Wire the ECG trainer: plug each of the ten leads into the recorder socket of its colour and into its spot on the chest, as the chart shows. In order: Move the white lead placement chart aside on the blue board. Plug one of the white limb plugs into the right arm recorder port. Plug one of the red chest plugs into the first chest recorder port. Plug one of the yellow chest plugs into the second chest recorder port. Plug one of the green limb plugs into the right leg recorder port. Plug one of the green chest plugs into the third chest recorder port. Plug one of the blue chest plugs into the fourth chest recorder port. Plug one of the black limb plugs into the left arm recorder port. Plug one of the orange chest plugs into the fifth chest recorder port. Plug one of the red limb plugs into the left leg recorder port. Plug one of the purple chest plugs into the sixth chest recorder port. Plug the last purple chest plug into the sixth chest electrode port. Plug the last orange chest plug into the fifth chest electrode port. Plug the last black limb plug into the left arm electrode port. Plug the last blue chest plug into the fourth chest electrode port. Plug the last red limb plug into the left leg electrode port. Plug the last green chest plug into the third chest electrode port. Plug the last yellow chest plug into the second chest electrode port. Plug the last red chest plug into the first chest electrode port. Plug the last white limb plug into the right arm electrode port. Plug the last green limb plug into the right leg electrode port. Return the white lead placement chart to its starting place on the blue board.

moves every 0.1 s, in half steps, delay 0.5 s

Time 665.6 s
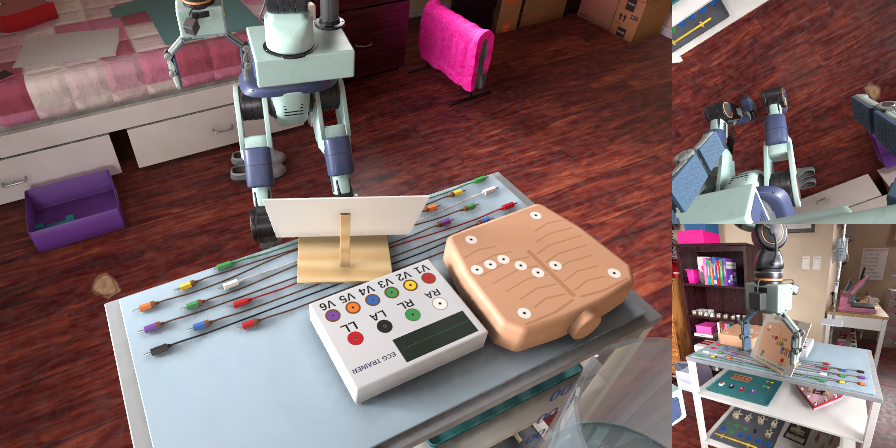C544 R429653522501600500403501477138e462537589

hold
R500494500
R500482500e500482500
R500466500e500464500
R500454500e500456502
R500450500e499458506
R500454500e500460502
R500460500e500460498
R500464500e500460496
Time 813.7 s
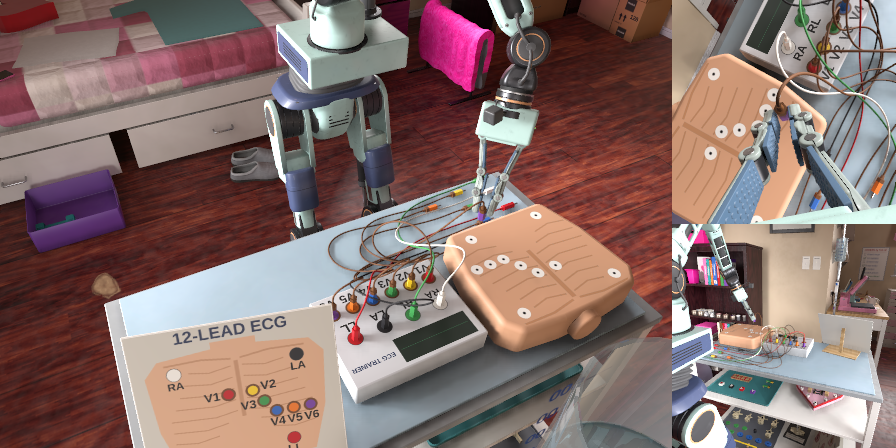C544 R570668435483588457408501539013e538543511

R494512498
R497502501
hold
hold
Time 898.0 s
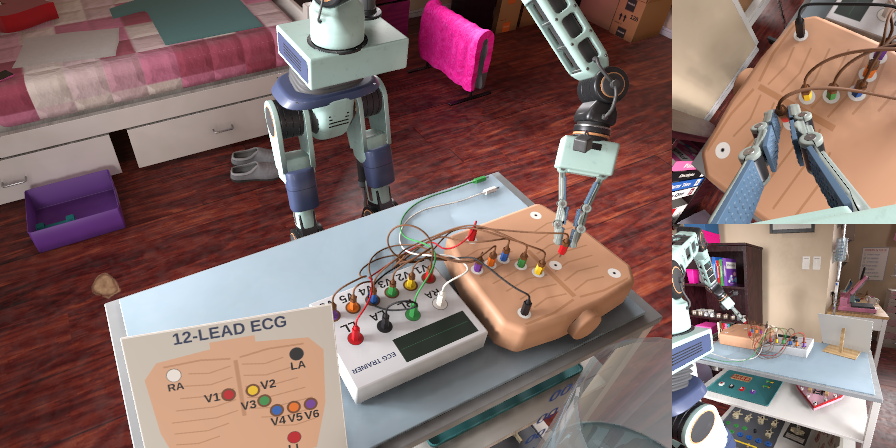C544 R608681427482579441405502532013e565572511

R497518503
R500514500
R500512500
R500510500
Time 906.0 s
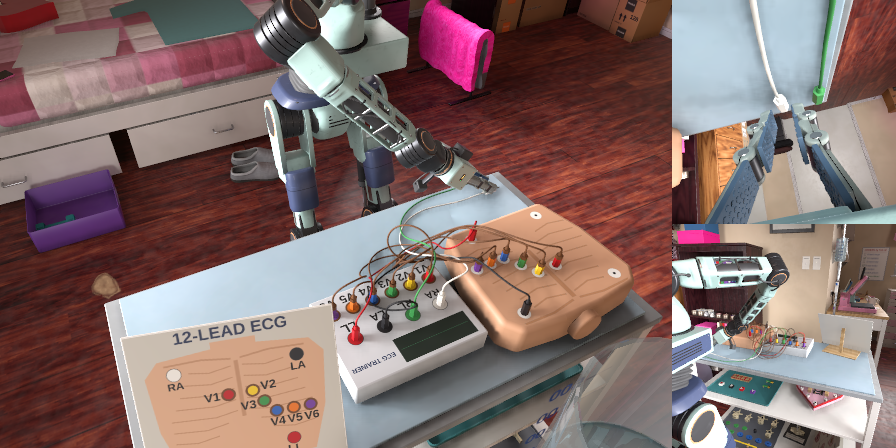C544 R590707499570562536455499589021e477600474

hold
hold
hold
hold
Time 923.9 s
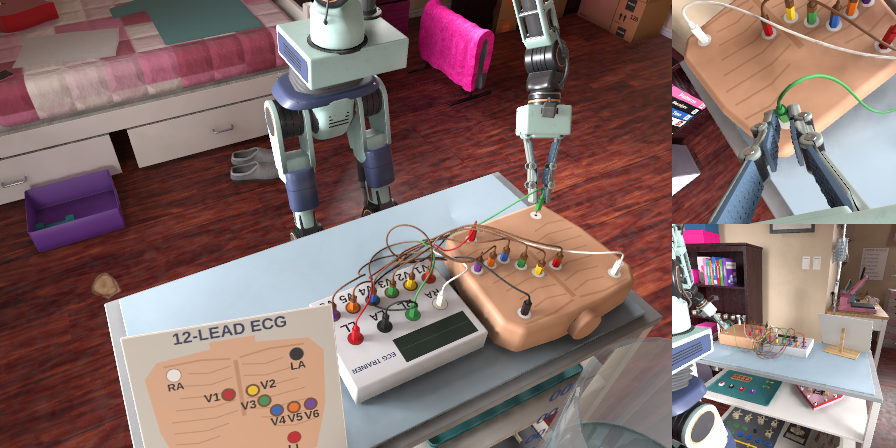C544 R606685464499580439400497498013e566556531

hold
hold
R499514502e502508492
R499522502
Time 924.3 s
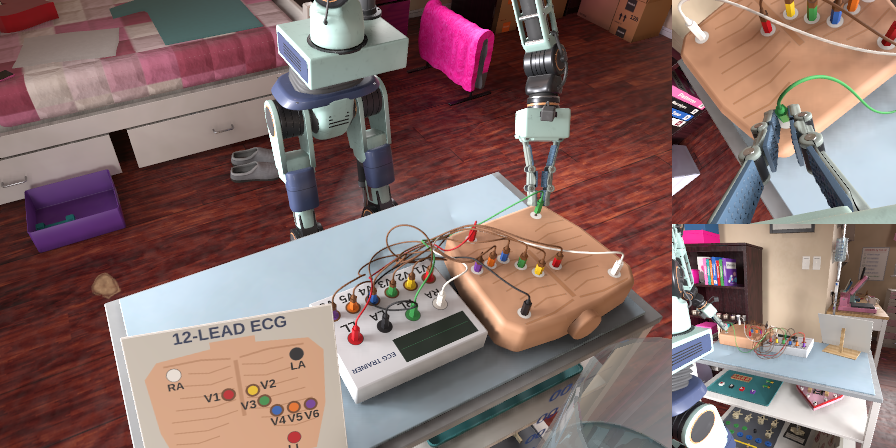C544 R606687464499579439400498498013e567557531

R501528503
R501530504
R499534504
R499534504
R499528504
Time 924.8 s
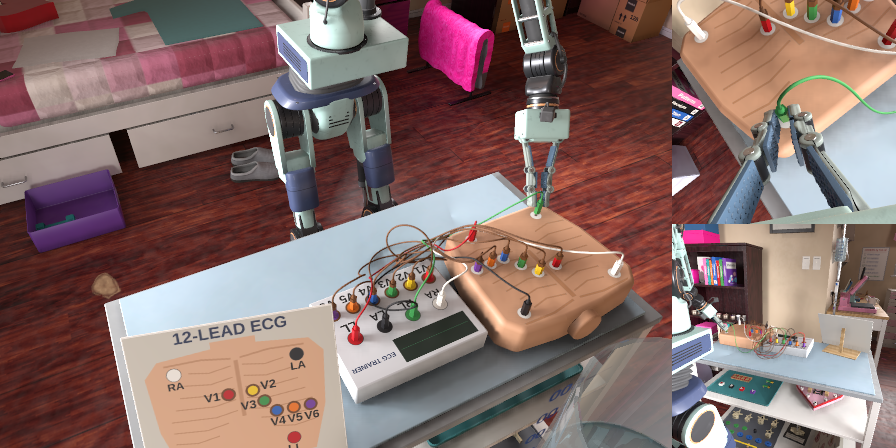C544 R606688464499579439400498498013e567557531

R499526504
R499518502
R499508502
R499502502
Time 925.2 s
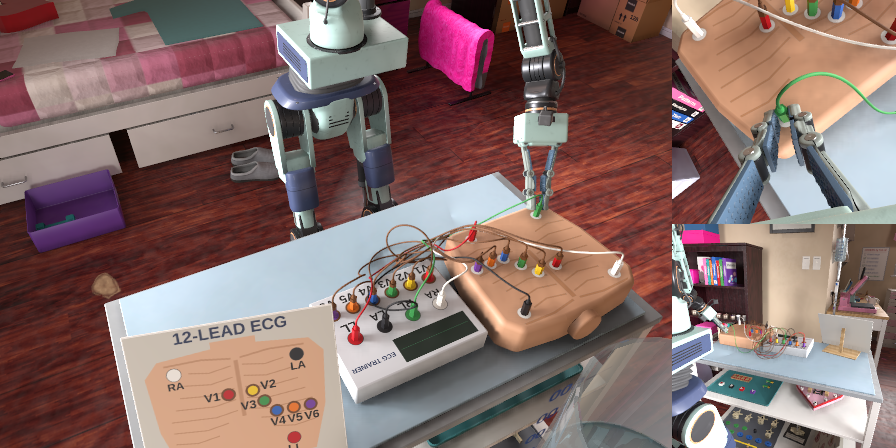C544 R606690464499578437400498499013e569560531

R500496500
hold
hold
R499496502500500500510
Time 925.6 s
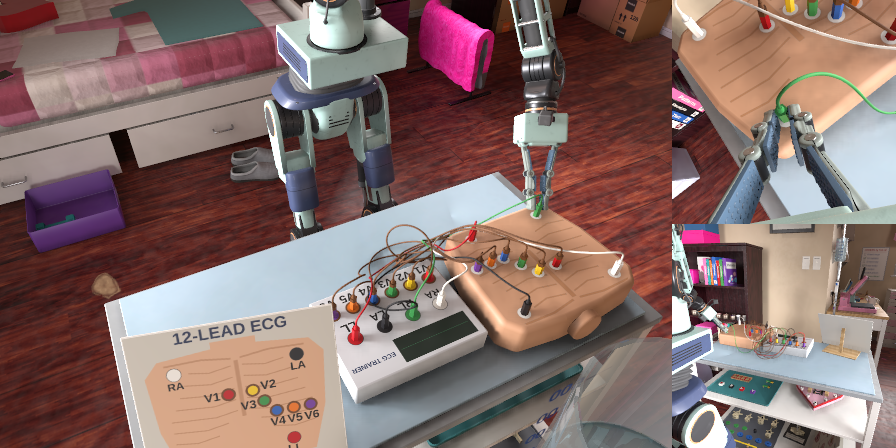C544 R606690464499578438400498498013e569560531

R499496502500500500508
hold
hold
hold
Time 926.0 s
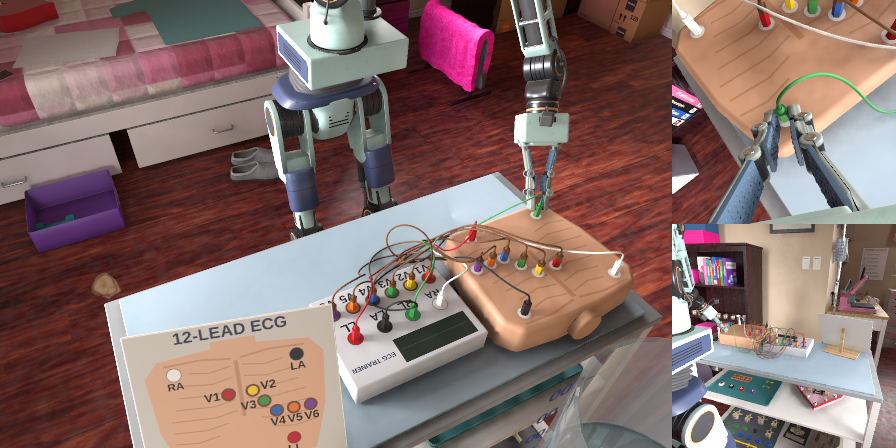C544 R606690464499580440400498498013e568559530

hold
R499474508
R499446516
R493418521500498500500
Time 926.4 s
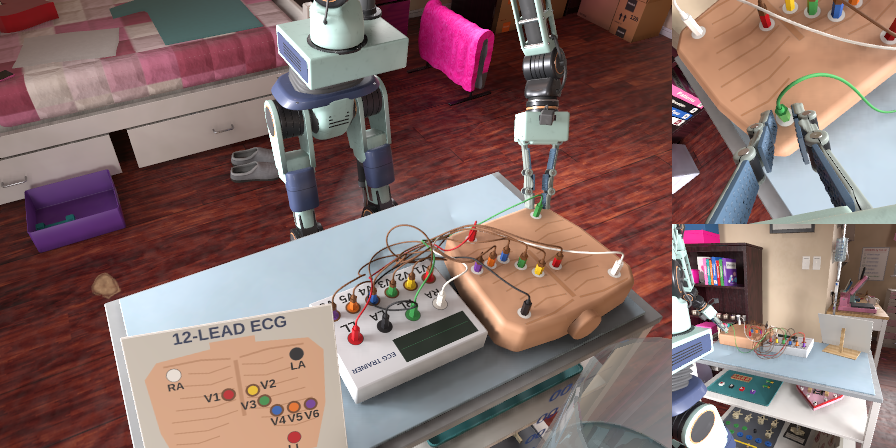C544 R606689464499580440400498498021e568558530

R481410515501494504500
R459420491503486509500
R433438466508480515500
R420456447509476518500
R418468441509474518500
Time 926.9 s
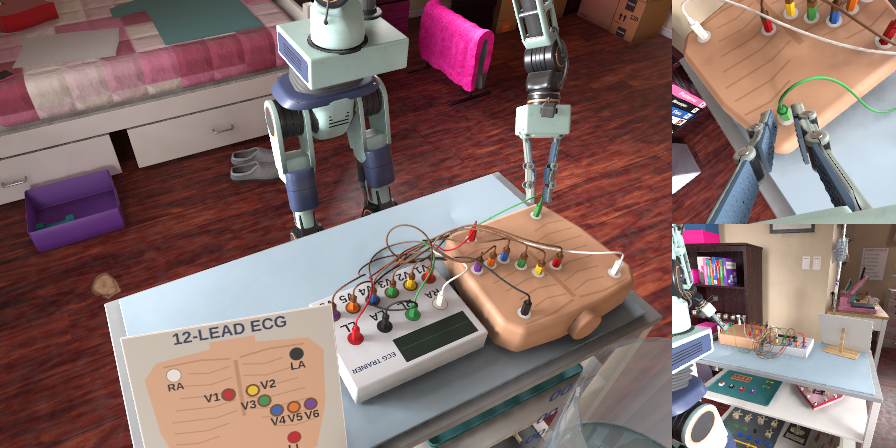C544 R606684466499580440400498498021e565554532

R417472438509472519500
R414472439509472519500
R416472440509472518500
R414472439509474518500
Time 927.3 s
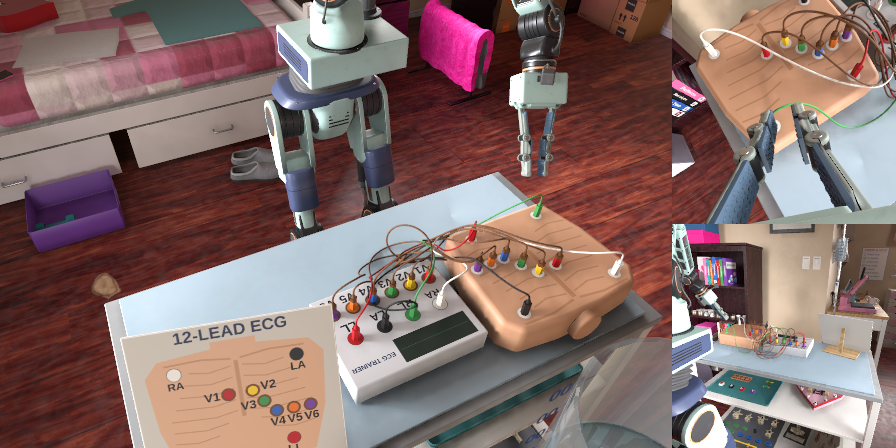C544 R598667464500581442401492488021e551540532

R413472437509472519500e427490466
R414474439507472519500e430494469
R415474437507472519500
R414478439507474517500
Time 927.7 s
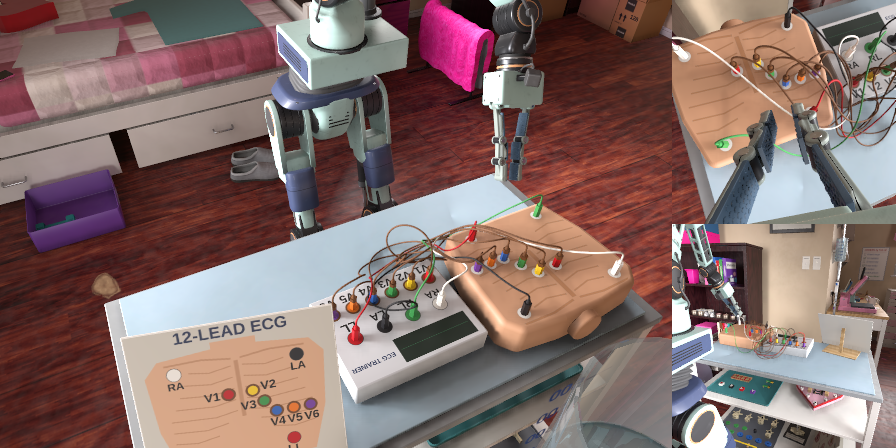C544 R580660451501585447408481467021e536534526

R412482439505474516500
R410484438503472518500
R412486439503472518500
R413488437503474516500
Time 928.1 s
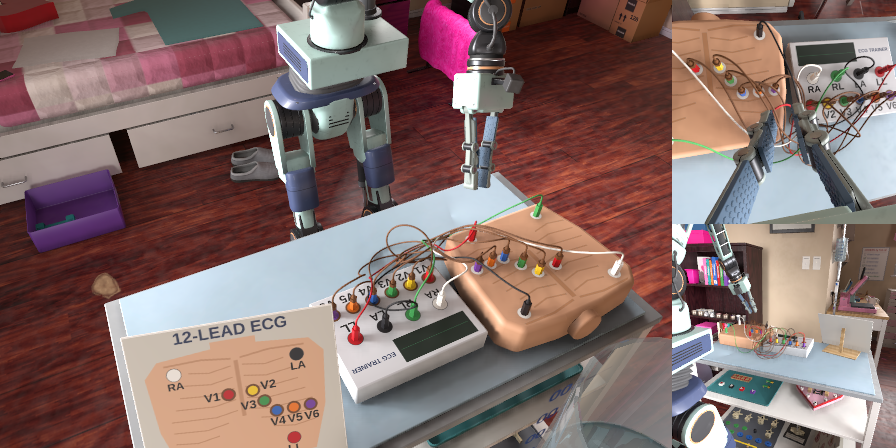C544 R562654438500588453420472448021e520531519

R413492437501476515500
R413494437500476515500e446520472
R413496437500474515500
R410496438498476514500
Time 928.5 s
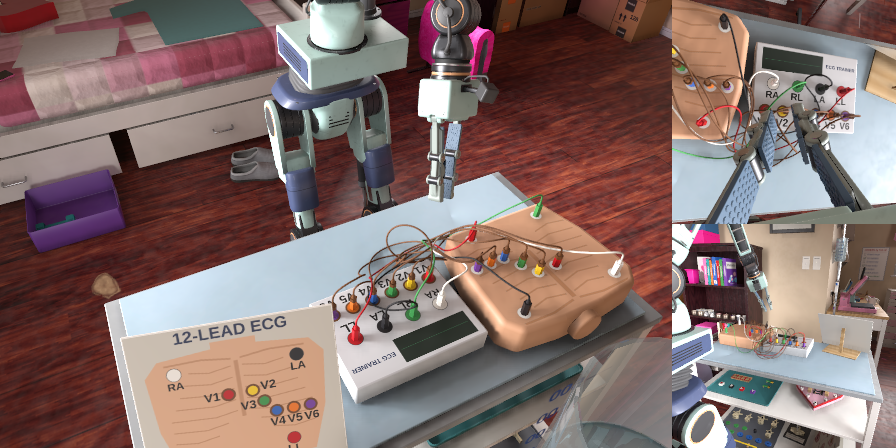C544 R543649424498590456435466432021e508532514

R412498439496476513500
R413500437496476513500
R413502437498476512500
R413502437498476512500
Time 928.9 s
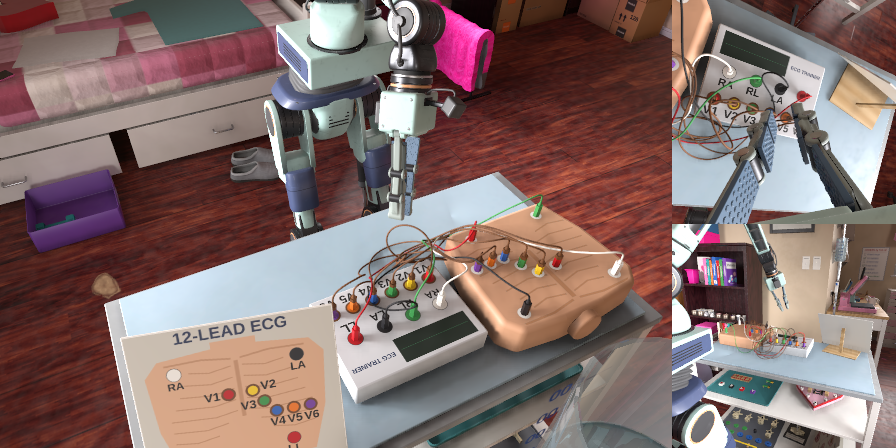C544 R524647411496590457454461421021e496536507

R412502439496478511500
R412502439496478513500
R413502437496476513500e447556475
R413502437496476511500e448562473
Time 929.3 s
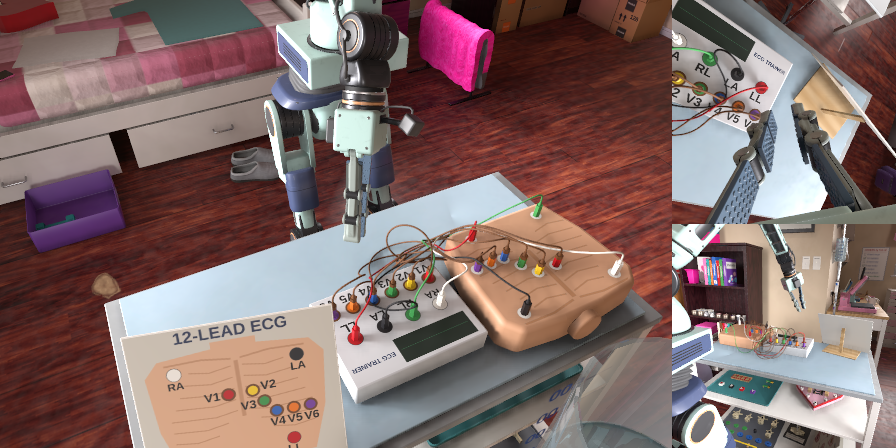C544 R505647397496589455473456414021e485542502

R411502436496476511500e457566472
R418502441496478513500e467568471
R433506452496482511500e479562474
R453508464498488508500
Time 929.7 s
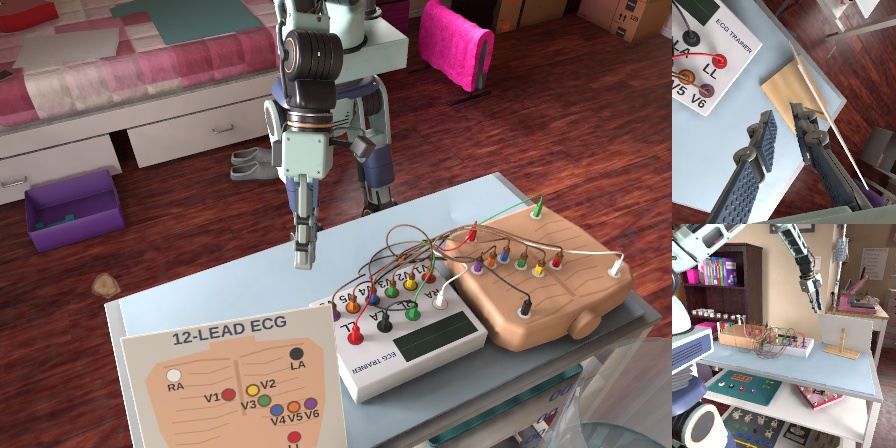C544 R486647383496588454492453412021e474552496

R477504480497494503500
hold
hold
hold
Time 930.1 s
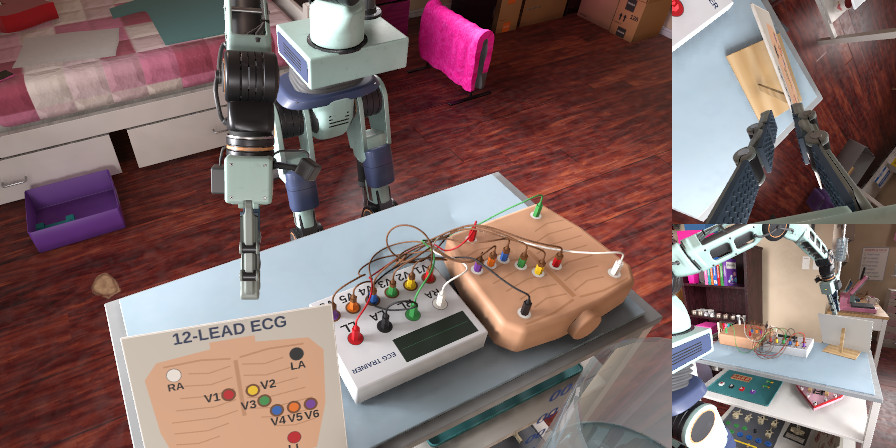C544 R468648369497587451512452413021e464567489

R512518495499500502518
R520536490
R516548482
R503546478
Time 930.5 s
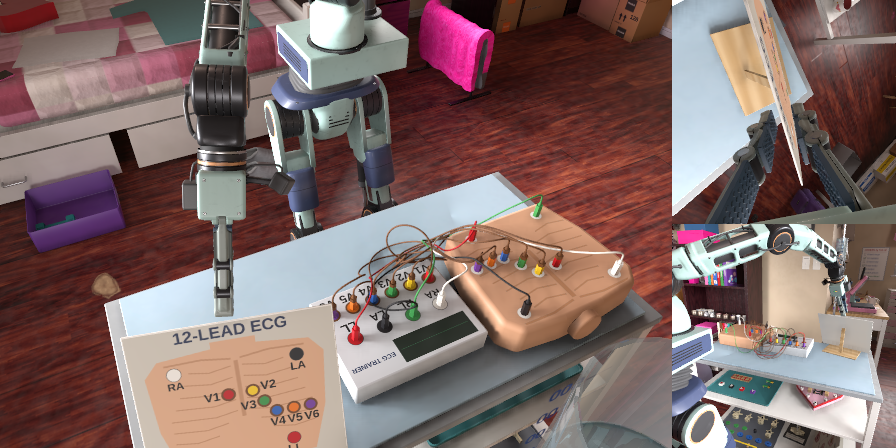C544 R461649364497587450519451415021e462574486

R497542476
R496536478
R500524487
hold
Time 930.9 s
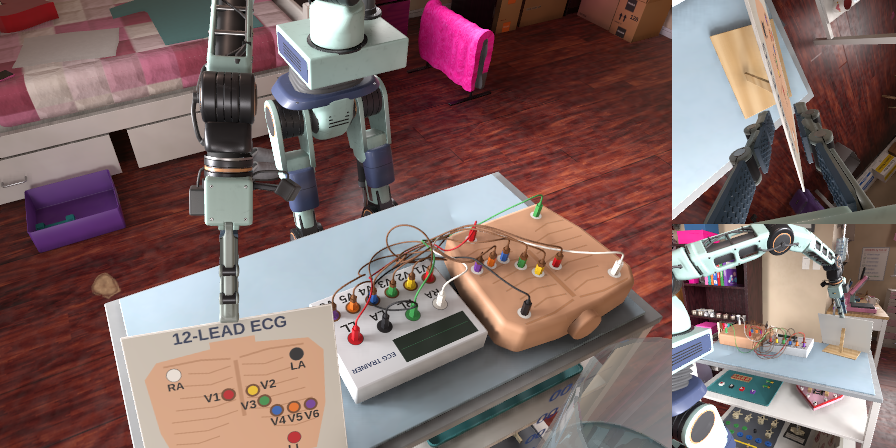C544 R464653364496586450519451415032e464575485

hold
R498498499500500500461
hold
hold
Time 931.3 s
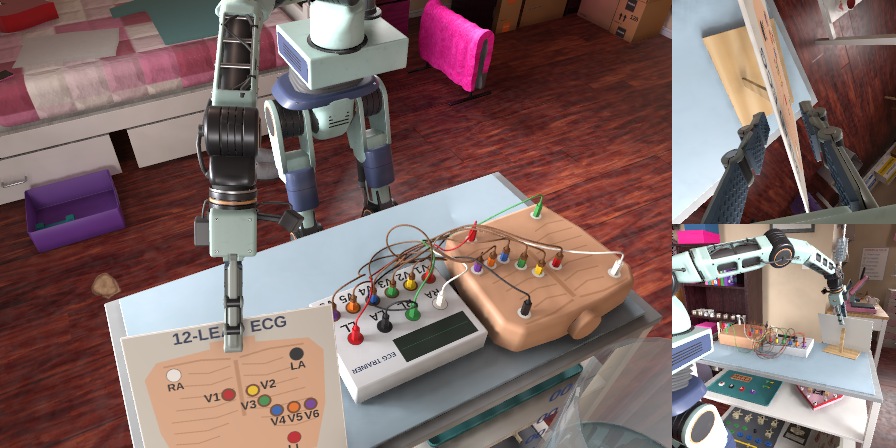C544 R464662359497587450519452415039e467585480

hold
hold
hold
hold
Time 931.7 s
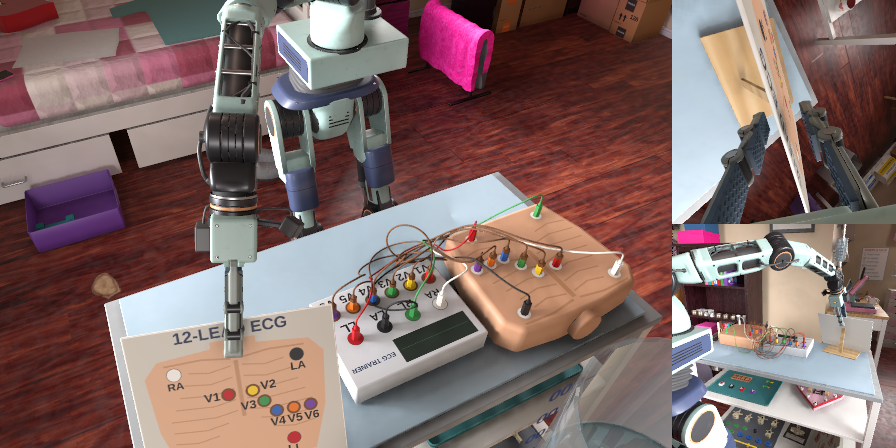C544 R464663358496586450519451415038e467586480

hold
hold
hold
R502478501500506500500
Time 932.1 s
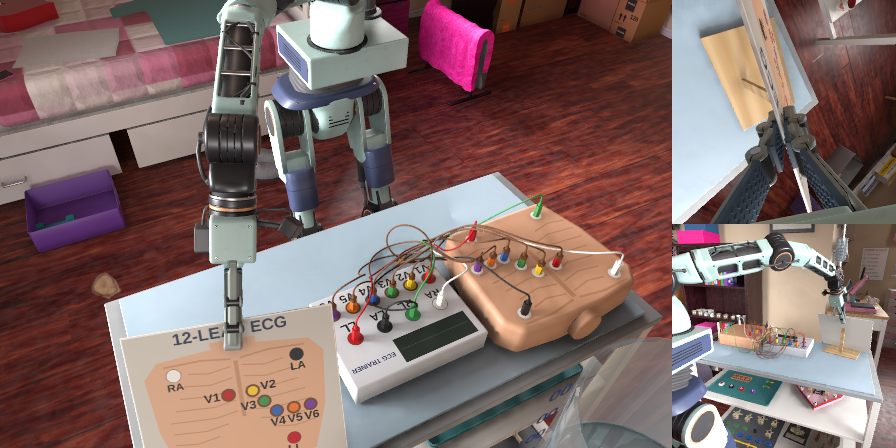C544 R464663358496586450519451415003e467586480

R501460503500512500500
R501462509499522502500
R501476511498532499500
R500488513498538499500
R501492515498538499500
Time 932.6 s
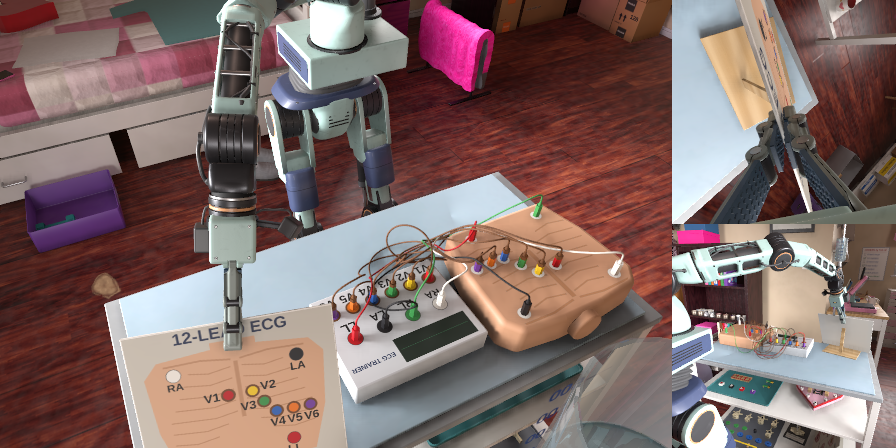C544 R464663358496587450518452414002e467586480

R501496517500536500500
R500494519500536500500
R500494521498536499500
R501494523498538499500
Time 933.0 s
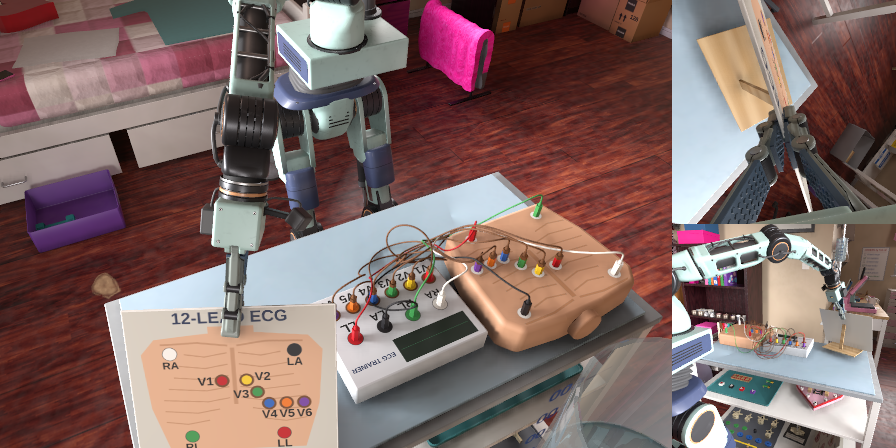C544 R464656360486587452502451413002e471580480

R502496528500538500500
R502498528498538499500
R501496530497536501500
R500496532499536502500
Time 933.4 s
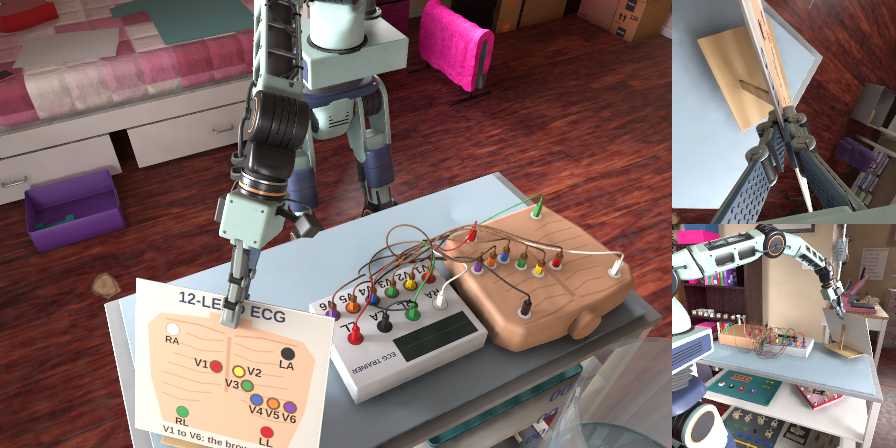C544 R464656364473587458477452415002e479576479

R502496534500536500500
R503498537498536499500e514498496
R504496539498538499500e513498500
R506496542498538499500e516498497
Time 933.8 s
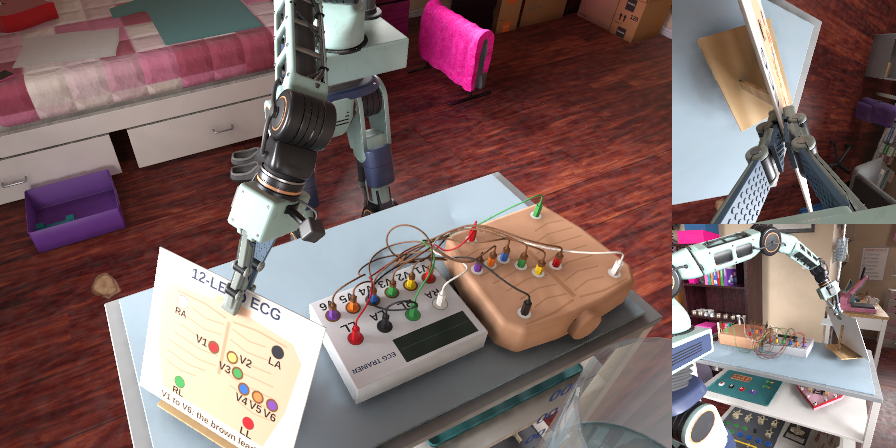C544 R464656370462586467454451426002e485575479

R506498542499536502500e515498498
R505498544499536502500
R506498546500536500500
R508498549500538500500
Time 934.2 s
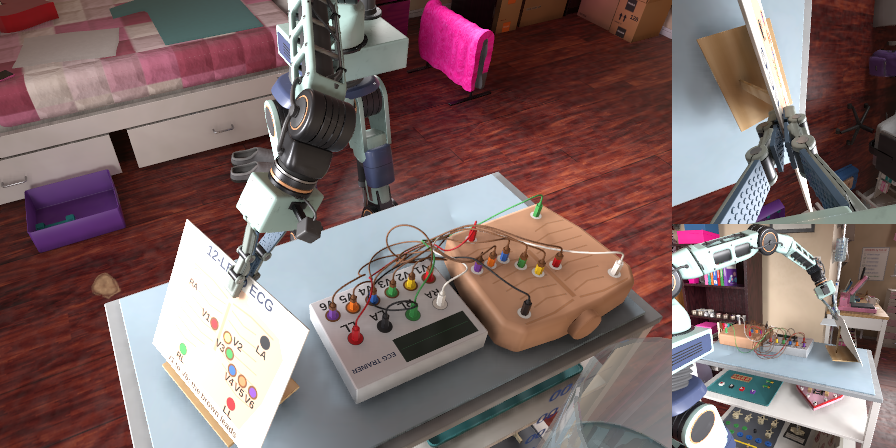C544 R464655377454586479435451441002e490575478

R510498549499538502500
R512500548499538502500
R514498548500536500500
R514500548500536500500
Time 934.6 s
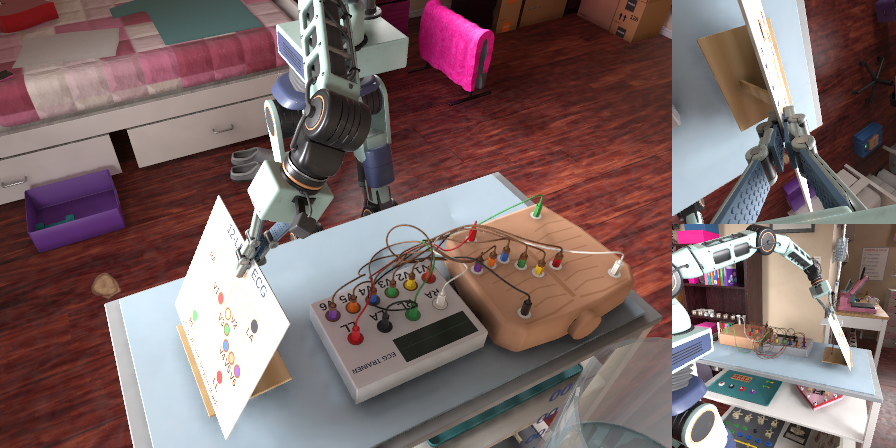C544 R465655387450586492422451462002e493575478

R516498549499538502500
R518500548499538502500
R521500546500536500500
R523500545500536500500
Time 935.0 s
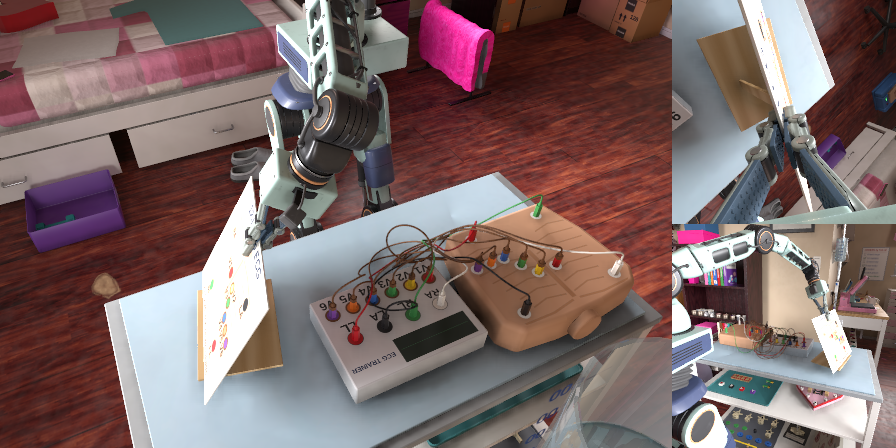C544 R468655397450586507414451486002e495574478

R525500541500538500500
R527500540499538502500
R528500538499536502500
R531498535500536500500
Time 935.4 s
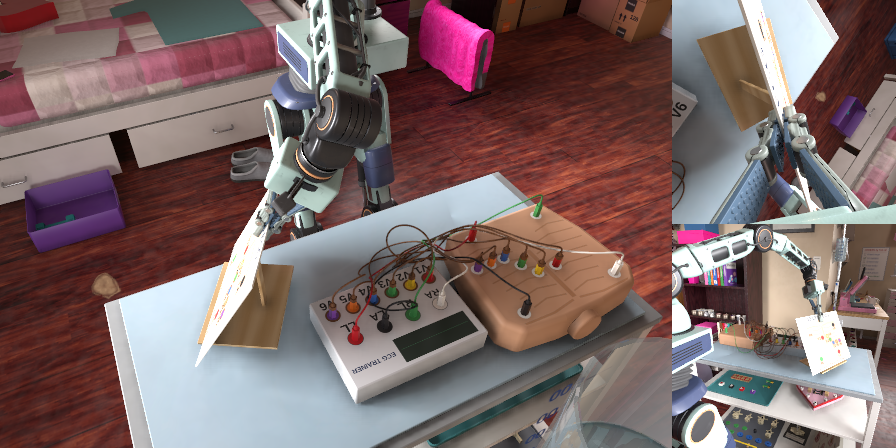C544 R471655408454586520413451510002e496573478

R534500532500536500500
R535502530500536500500
R538502527502538501500
R538500525502538501500
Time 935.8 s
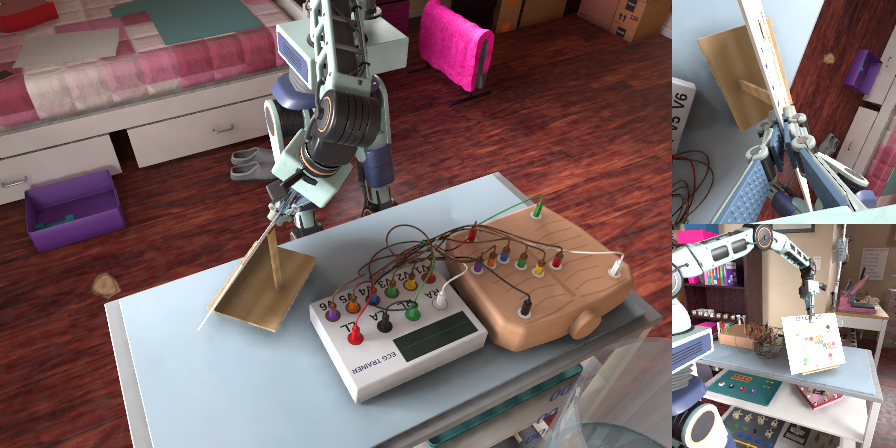C544 R477656417461586532420451535002e496572479

R540502521499536502500
R540498519499536502500
R543498516500536500500e494504498
R544502512500538500500
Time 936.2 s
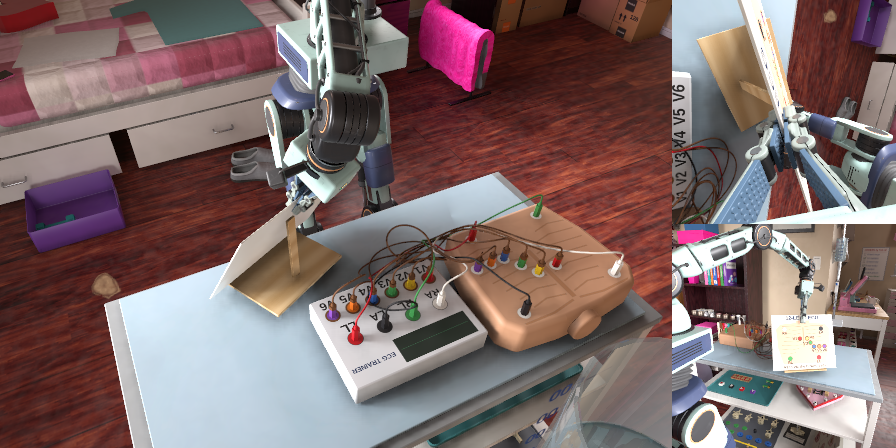C544 R484656424472587541432452555002e497571479

R545502510500536500500
R544504508502534501500
R532512506502524501500
R520520504500516500500
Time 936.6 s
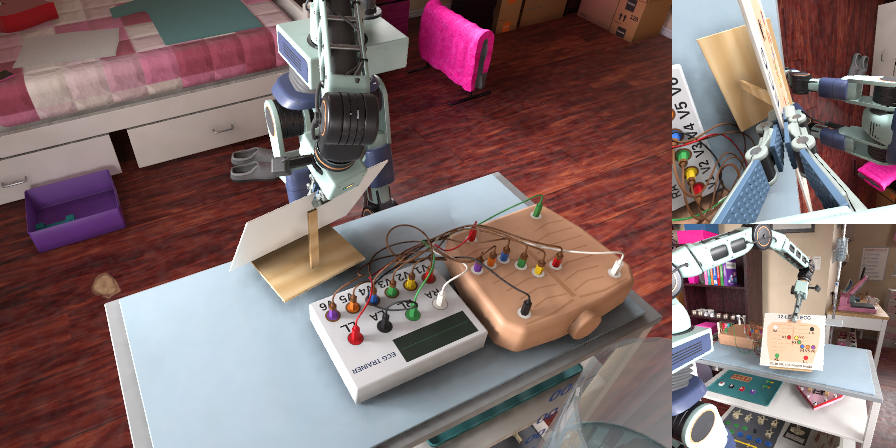C544 R493656428484586548451451572002e497571479

R508520501
R502518501
R500518500502500501500
R500518500
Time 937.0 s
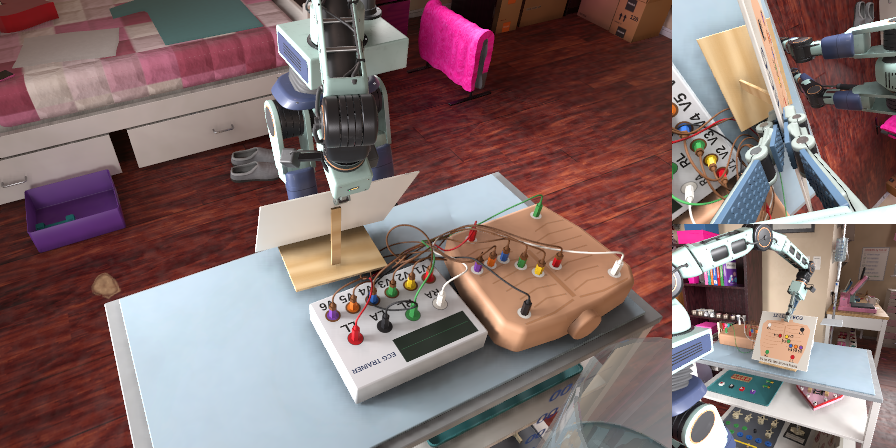C544 R502657430497586550472451582002e496572479

hold
R503516503
hold
hold
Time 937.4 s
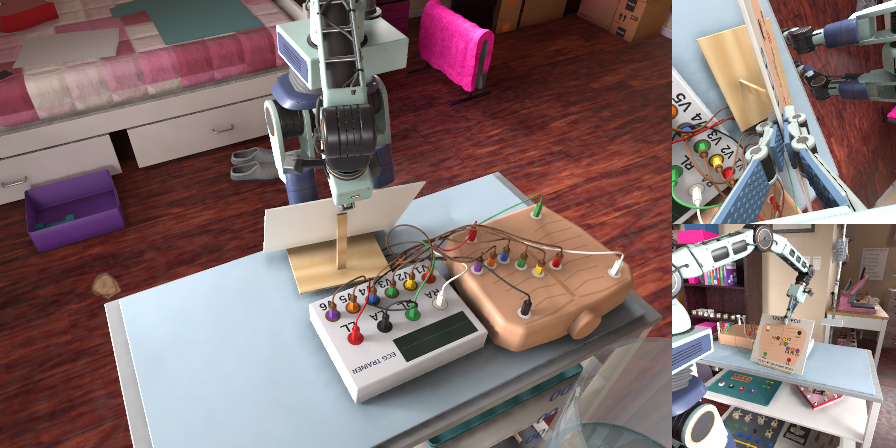C544 R504661430500587550475451584002e496573478

R505516504499500502530
hold
hold
hold
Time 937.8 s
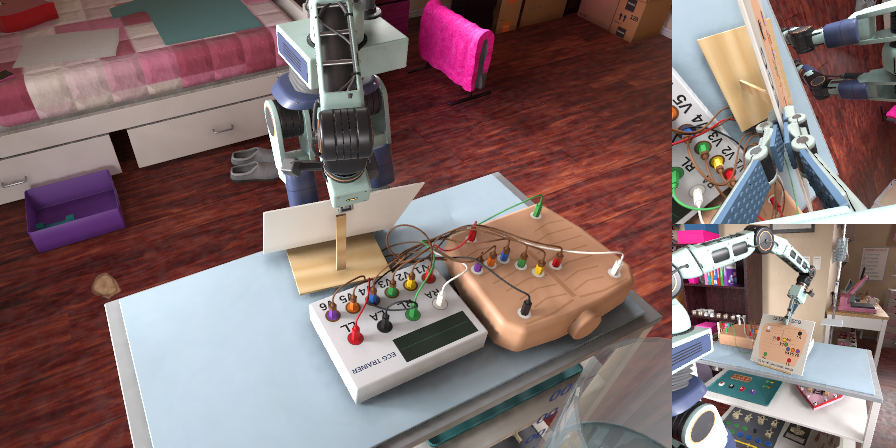C544 R503662430501586551475451584002e496574478

hold
hold
hold
hold
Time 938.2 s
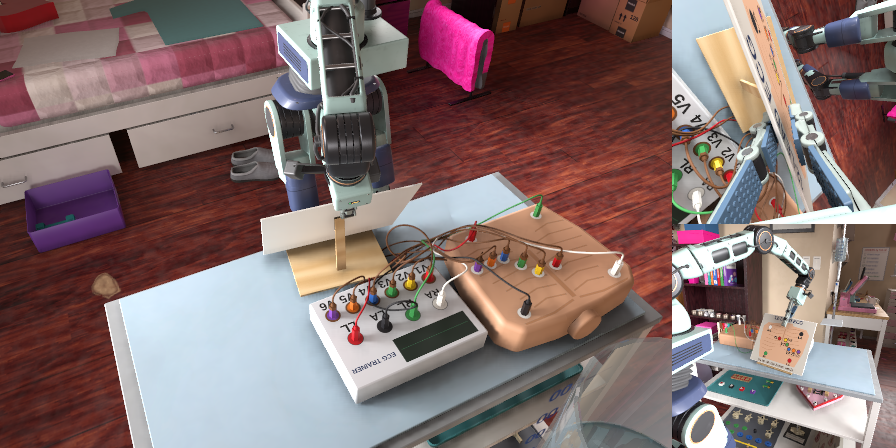C544 R504664430500586551476451584022e496574478

R500480487
R499458477
R500436475
R500424487
R498434525
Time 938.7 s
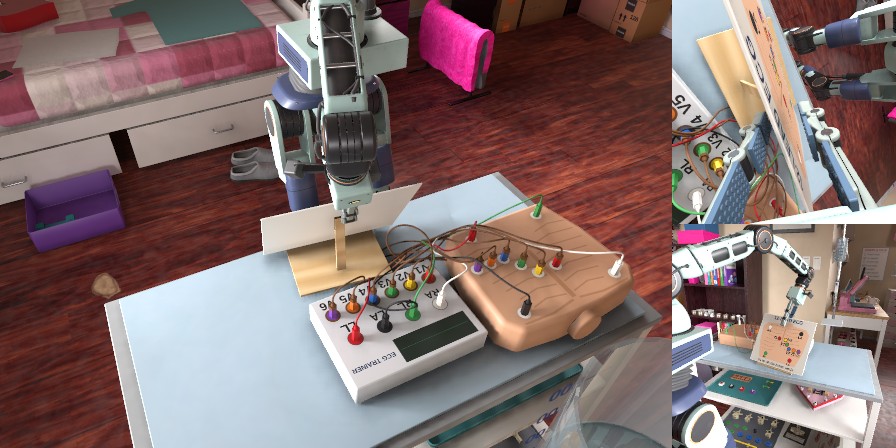C544 R504664430500586550476451584036e496574478

R498454565
R498460585
R498462587e484404564
R497470575
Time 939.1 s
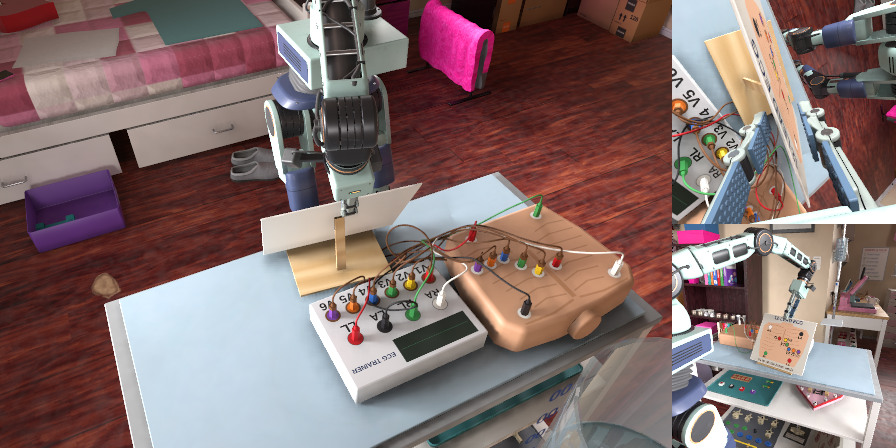C544 R504653426500587550476451584036e497576477

R497478556
R501488530
R501496511
hold
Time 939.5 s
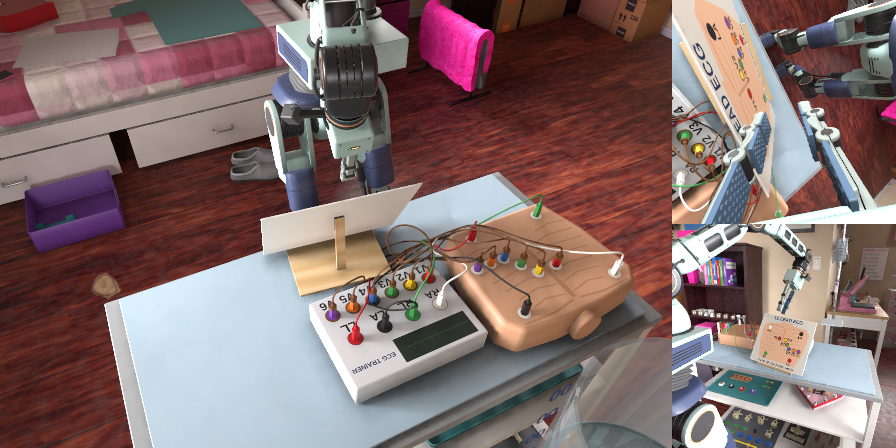C544 R503643440500587550476452584036e496558486

hold
hold
hold
hold
